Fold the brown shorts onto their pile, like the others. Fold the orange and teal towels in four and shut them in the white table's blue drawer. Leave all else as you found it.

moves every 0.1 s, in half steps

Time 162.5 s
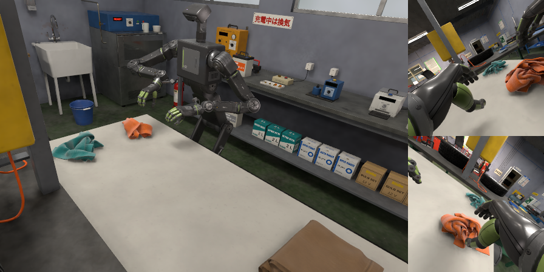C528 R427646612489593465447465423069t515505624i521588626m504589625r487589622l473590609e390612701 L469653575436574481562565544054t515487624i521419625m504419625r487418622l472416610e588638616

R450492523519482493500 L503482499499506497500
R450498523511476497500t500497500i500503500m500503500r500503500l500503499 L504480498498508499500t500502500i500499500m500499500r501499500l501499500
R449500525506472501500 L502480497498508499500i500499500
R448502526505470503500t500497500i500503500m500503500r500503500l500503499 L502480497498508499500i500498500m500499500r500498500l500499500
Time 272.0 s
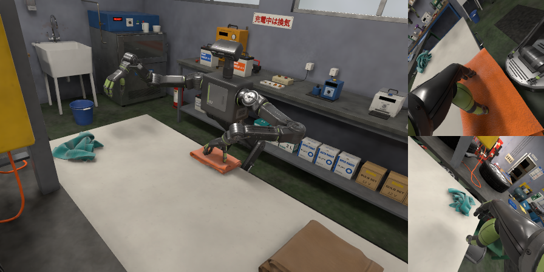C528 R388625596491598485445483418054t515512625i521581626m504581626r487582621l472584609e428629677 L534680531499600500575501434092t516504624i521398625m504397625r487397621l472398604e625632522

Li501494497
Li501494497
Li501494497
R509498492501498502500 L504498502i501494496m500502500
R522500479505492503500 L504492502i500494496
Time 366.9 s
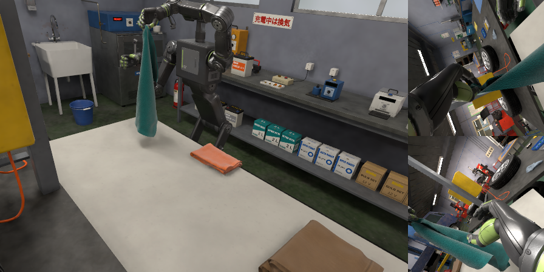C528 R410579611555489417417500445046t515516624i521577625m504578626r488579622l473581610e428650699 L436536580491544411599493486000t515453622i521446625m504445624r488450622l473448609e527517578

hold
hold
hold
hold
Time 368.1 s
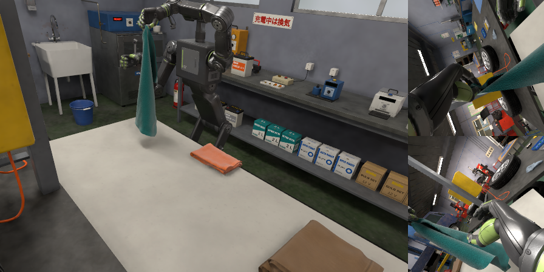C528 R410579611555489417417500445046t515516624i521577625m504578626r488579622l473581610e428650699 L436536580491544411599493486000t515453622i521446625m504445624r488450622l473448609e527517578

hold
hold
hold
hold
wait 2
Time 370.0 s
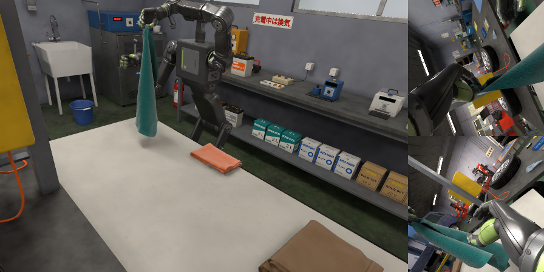C528 R410579611555489417417500445046t515516624i521577625m504578626r488579622l473581610e428650699 L436536580491544411599493486000t515453622i521446625m504445624r488450622l473448609e527517578

R498518517497504500500 L496494501501496502500
R498528522496508498500 L494492502498494501500
R494534525496510498500 L493490503497494500500
R493540526494512499500e544514552 L491488502500494500500e485490517
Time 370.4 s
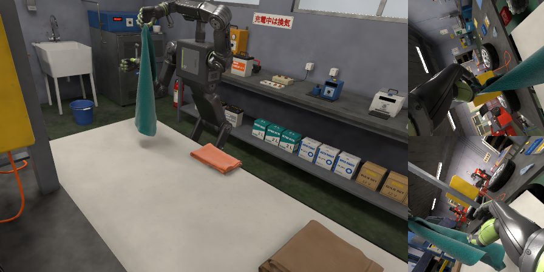C528 R408586615549486414413499450046t515516624i521577625m504578626r488579622l473581610e435653706 L434534580495544410599493491000t515453622i521446625m504445624r488450622l473448609e525516580

R496542527494514499500e541510564 L488488502500492500500
R499544524495514497500e548508556 L488488502498492501500
R499544521495514497500 L487488500498492501500
R500542516494514499500 L489488499500492500500
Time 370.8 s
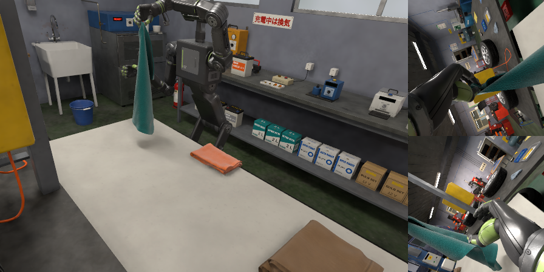C528 R406596620540482410408499460046t515516624i521577625m504578626r488579622l473581610e446655718 L431532580500544410600493497000t515453622i521446625m504445624r488450622l473448609e521514584

R503542513494512499500e563506518 L490488498500492500500
R504540512495512497500 L490488500500492500500
R503538510495514497500 L490488500498492501500
R503538507494514499500 L490488500498492501500
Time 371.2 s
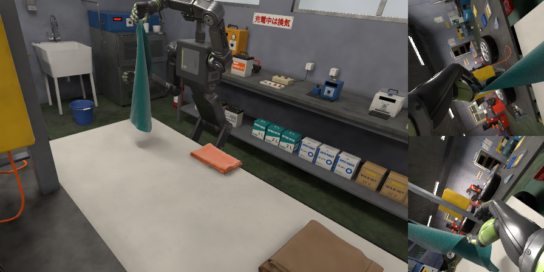C528 R406604622531478408405499468046t515516624i521577625m504578626r488579622l473581610e459656722 L428530580505544410600493502000t515453622i521446625m504445624r488450622l473448609e516514587

R503540507494514499500 L490488500500492500500
R505538506496514498500 L488490502500492500500
R505536503496512498500 L488490502500492500500
R506536501494512499500 L490488500500492500500
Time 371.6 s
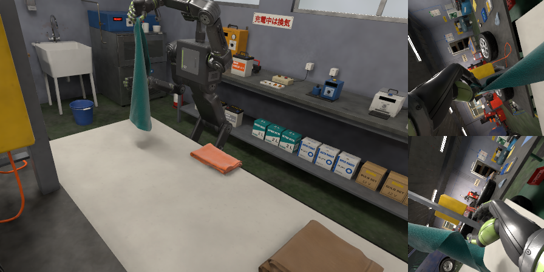C528 R406614623520473406402499479046t515516624i521577625m504578626r488579622l473581610e466654727 L425528580512544411599493510000t515453622i521445625m504445624r488450622l473448609e512513591

R507534499492512499500 L492488499498492501500
R509534495493512501500 L490488500498492501500
R511534491494514499500 L490488500500492500500
R513532487494514499500 L490488500500492500500
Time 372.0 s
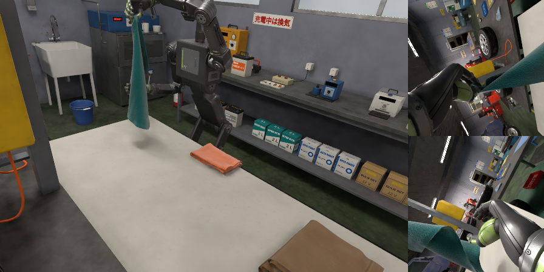C528 R407622621510468406401499489046t515516624i521577625m504578626r488579622l473581610e466653731 L422526579517544412599493516000t515453622i521445625m504445624r488450622l473448609e507513594

R516532485493512501500 L492488499500492500500
R518532481493512501500 L492488499500492500500
R518532478493512501500 L490490500500492500500
R520530474493512501500 L490490500498492501500
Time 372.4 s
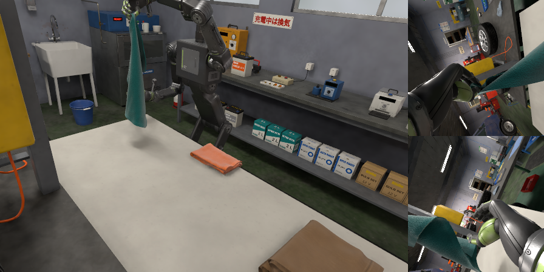C528 R410629617502463407400498499046t515516624i521577625m504578626r488579622l473581610e465654729 L420524579523544413597493522000t515453622i521445625m504445624r488450622l473448609e502514598

R523528471493514501500 L490488500498492501500
R525528467494514499500 L490488498500492500500
R525528464494512499500 L490488498500492500500
R527528463493512501500 L492488499500492500500e473512514
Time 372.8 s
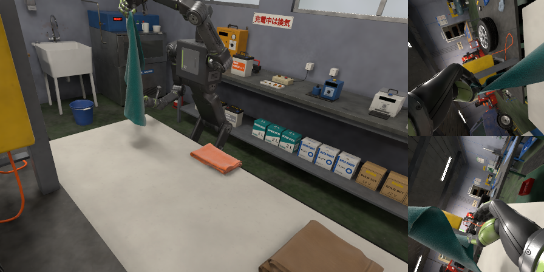C528 R414636610492458410400499509046t515516624i521577625m504578626r488579622l473581610e468656721 L417522579528544415596493528000t516453621i521445625m504445624r488450622l473448609e497515603

R527528460493512501500 L490488500498492501500e470514511
R527526460494512499500 L492490499498492501500e473514511
R527520463496510501500e499504454 L493490501500494500500e477512513
R523514468496508501500e484504464 L497490503500496500500e479512512
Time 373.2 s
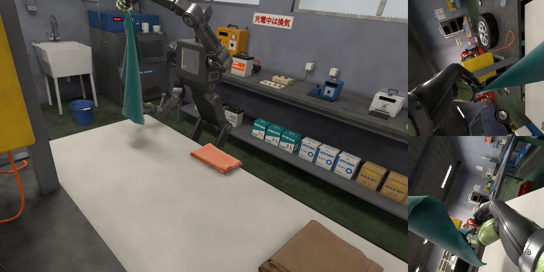C528 R419641601484454413402499518046t515516624i521577625m504578626r488579622l473581610e469657710 L415520579532544416594494533000t516453621i521445625m504445624r488450622l473448609e491518605

R515510477496506501500e482502471 L498492501499496498500e483510508
R508506488e489500483
Re496500495
hold
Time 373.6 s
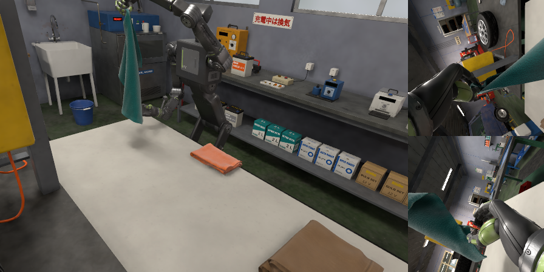C528 R420643599483452414402500520046t515516624i521577625m504578626r488579622l473581610e467657706 L414520579533544417594493534000t516453621i521445625m504445624r488450622l473448609e489519606

hold
hold
hold
hold
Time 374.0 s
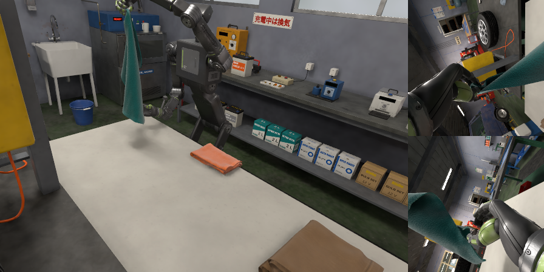C528 R420643599483452414402500520046t515516624i521577625m504578626r488579622l473581610e467657706 L414520579533544416594493534000t516453621i521445625m504445624r488450622l473448609e489519606

L501498502
hold
hold
hold
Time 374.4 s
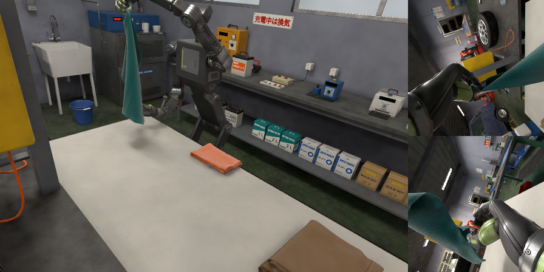C528 R420643599483452414402500520046t515516624i521577625m504578626r488579622l473581610e467657706 L414520579533544416594493534000t516453621i521445625m504445624r488450622l473448609e489519607

hold
R503498500
hold
hold
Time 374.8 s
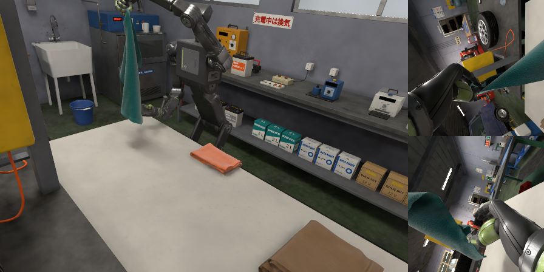C528 R420643599483453414402499520046t515516624i521577625m504578626r488579622l473581610e467657706 L414520579533544416594493534000t516453621i521445625m504445624r488450622l473448609e489519607

hold
hold
hold
hold
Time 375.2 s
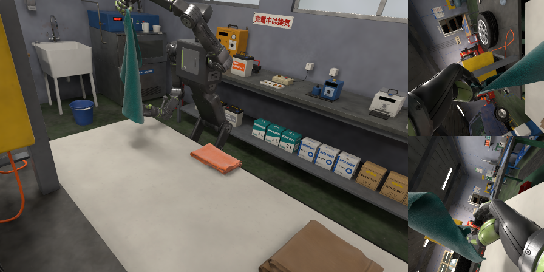C528 R420643599483453414402500520046t515516624i521577625m504578626r488579622l473581610e467657706 L414520579533544416594493534000t516453621i521445625m504445624r488450622l473448609e489519607

hold
hold
hold
hold
hold
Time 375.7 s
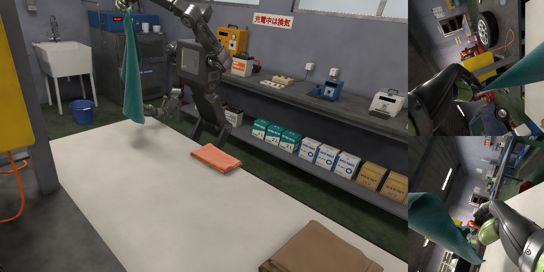C528 R420643599483452414402500520046t515516624i521577625m504578626r488579622l473581610e467657706 L414520579533544416594493534000t516453621i521445625m504445624r488450622l473448609e489519607

hold
hold
hold
hold
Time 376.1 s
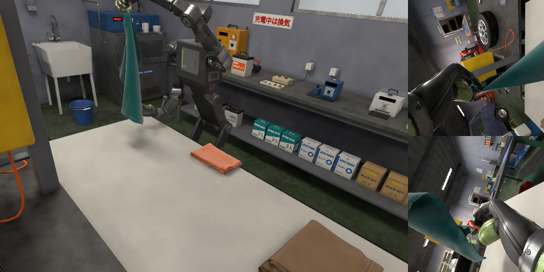C528 R420643599483452414402500520046t515516624i521577625m504578626r488579622l473581610e467657706 L414520579533544416594493534000t516453621i521445625m504445624r488450622l473448609e489519607

hold
hold
hold
hold
hold
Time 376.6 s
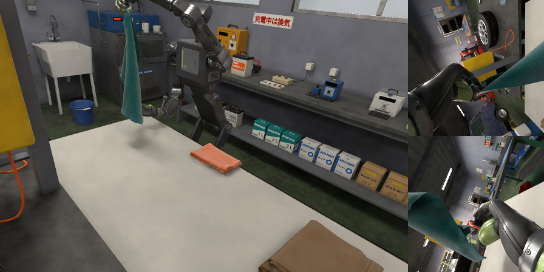C528 R420643599483452414402500520046t515516624i521577625m504578626r488579622l473581610e467657706 L414520579533544416594493534000t516453621i521445625m504445624r488450622l473448609e489519607

hold
hold
hold
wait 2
R500498497e492500496
